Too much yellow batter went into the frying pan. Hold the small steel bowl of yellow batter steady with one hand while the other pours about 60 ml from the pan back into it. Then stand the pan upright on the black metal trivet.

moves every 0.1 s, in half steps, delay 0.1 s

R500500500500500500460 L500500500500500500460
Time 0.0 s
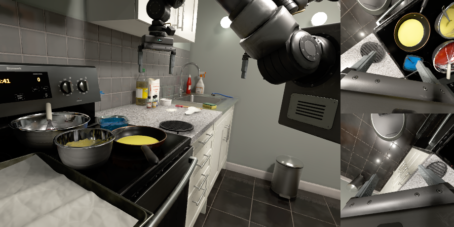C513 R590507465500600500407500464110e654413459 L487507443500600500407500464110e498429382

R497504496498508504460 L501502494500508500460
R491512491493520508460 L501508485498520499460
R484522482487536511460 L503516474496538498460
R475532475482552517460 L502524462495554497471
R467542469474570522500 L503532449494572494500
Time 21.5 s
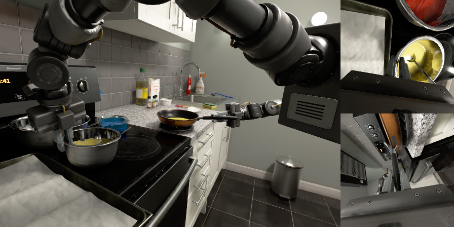C513 R551556469406514469516599495015e677533503 L433557371494594533562478576011e492464324

Re503510495
Re501504498
Re500500500
Re500500500
Re500500500
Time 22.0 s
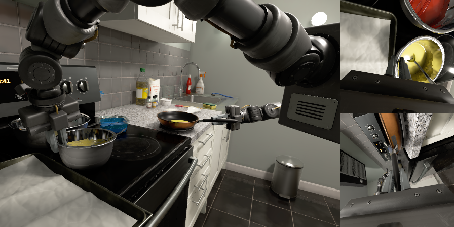C513 R551558469406513469515599495015e678534502 L432557370493594532561479576011e492464325

Re500502500
R500498500500500504500 L500498500500500500500
hold
hold
R503496499
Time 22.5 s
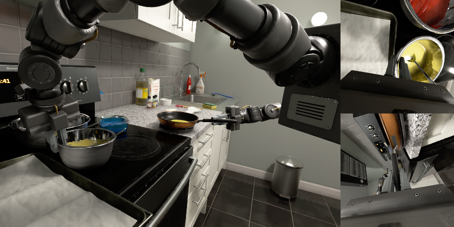C513 R551558469406512469514599494015e678535502 L432557370493594532561478576011e492464325

R503496499
hold
hold
hold
R500496500502500505500
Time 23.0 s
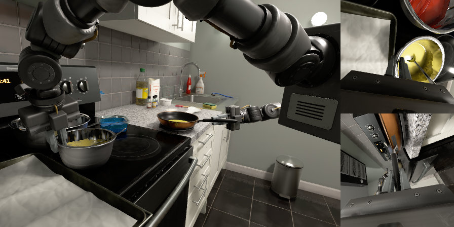C513 R552558469406512469515599494015e678535502 L432557370493594532562478576011e492464325

hold
hold
L503498499
hold
hold
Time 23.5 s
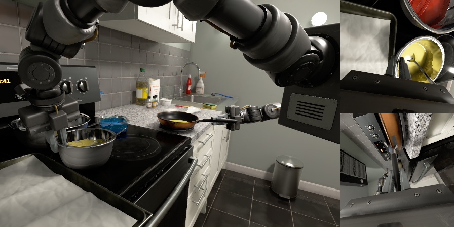C513 R551558469406512469515599494015e678535502 L432557370493594532561478576011e492464325

hold
hold
hold
R503498499503500499531 L501498498500500500527
hold
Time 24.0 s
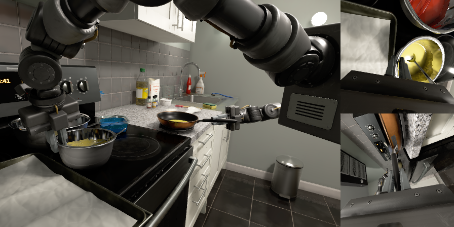C513 R551558469406512469515599494015e678535502 L432557370493594532561478576011e492464325

hold
hold
L502500501
hold
R502500501 L500498500
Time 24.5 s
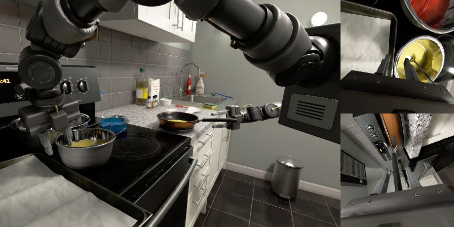C513 R552557469406513469515599495046e678534503 L432556370493594532561478576038e492464325

R513498505502500496500 L502488496
R529496509 L502476492499500502500
R550490516 L504462488
R566486522 L506452485
R579476527 L508440481
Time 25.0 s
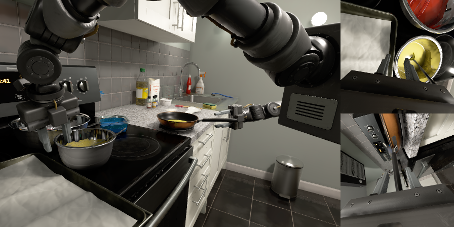C513 R556557470406515470517598496046e682533504 L432553368492594532561479576038e493462324

R583468527e584466513 L505436478
R576464523e577462512 L504440480
R564466521 L505448482
R544474515 L503460486
R531480510 L503472490
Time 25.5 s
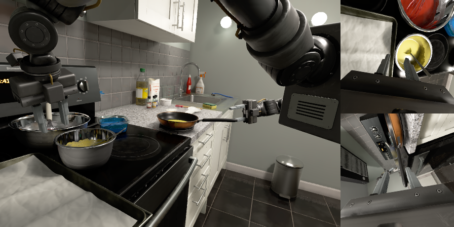C513 R574550476406515470517599496046e701526507 L433539364492594532562479576038e498453322

R515490506
R506496501
L500500500
R500500500
hold
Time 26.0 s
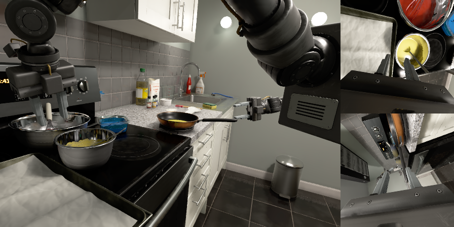C513 R579547477406515469517599496046e705524507 L434535363492594532562479576038e499451322

hold
hold
R500502500
hold
hold
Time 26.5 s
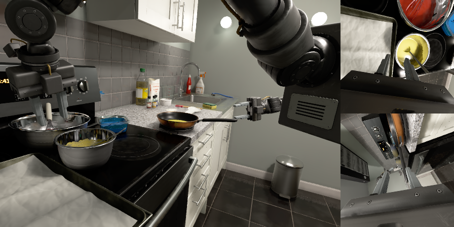C513 R578548477406515469517599496046e705524507 L434535363492594532562479576038e499451322

hold
hold
hold
hold
hold
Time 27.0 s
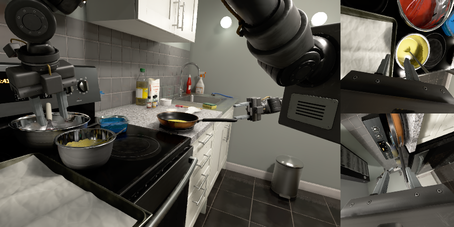C513 R578548477406515469517599496046e705524507 L434535363492594532562479576038e499451322

hold
hold
hold
hold
hold
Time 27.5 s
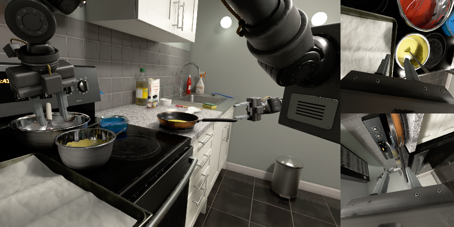C513 R578548477406515469517599496046e705524507 L434535363492594532562479576038e499451322

hold
hold
hold
hold
hold
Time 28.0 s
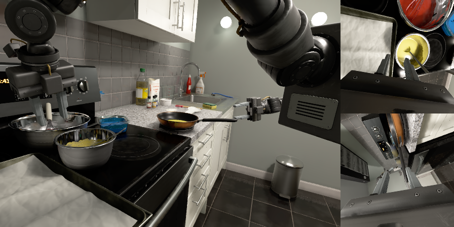C513 R578548477406515469517599496046e705524507 L434535363492594532562479576038e499451322

done
